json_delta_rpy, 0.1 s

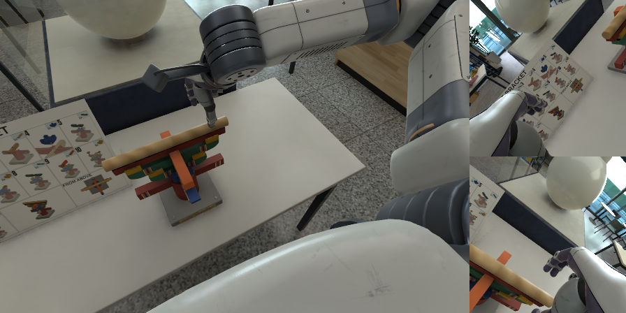R 471 -150 1087, 3 1 -100, 100 -2 3, 59, tips 14 10 124, 24 84 125, 6 84 125, -10 40 66, -21 39 59. L 430 350 1044, 0 0 -100, -94 34 0, 96, tips 15 12 123, 21 -106 124, 4 -106 125, -13 -107 122, -28 -104 102. Base. Camera 114 -35 1437, 51 -27 -82, -47 -88 0

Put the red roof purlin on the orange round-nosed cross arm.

{"right": {"position": {"x": -2.6, "y": -11.0, "z": 2.3}}}
